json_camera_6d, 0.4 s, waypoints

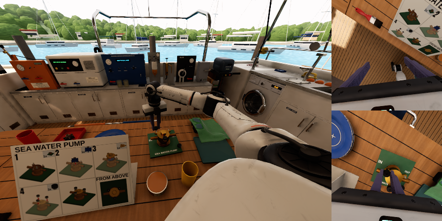R -62 106 695, 0 84 53, 90 -23 37, 25. L -468 241 155, 0 84 54, 69 -39 61, 128. Base. Head -46 33. Camera 596, 0 -84 -54
{"right": {"position": [-0.062, 0.106, 0.695], "rotation": [-0.433, -0.483, 0.761, 0.901, -0.229, 0.368], "gripper": 0.025}, "left": {"position": [-0.468, 0.241, 0.155], "rotation": [-0.721, -0.375, 0.583, 0.693, -0.390, 0.606], "gripper": 0.128}, "base": [0.000, 0.000, 0.000], "head": [-0.804, 0.571]}

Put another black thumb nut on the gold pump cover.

{"right": {"position": [-0.062, 0.109, 0.698], "rotation": [-0.431, -0.488, 0.759, 0.902, -0.228, 0.366], "gripper": 0.000}, "left": {"position": [-0.467, 0.241, 0.155], "rotation": [-0.721, -0.375, 0.583, 0.693, -0.391, 0.606], "gripper": 0.128}, "base": [0.000, 0.000, 0.000], "head": [-0.804, 0.571]}
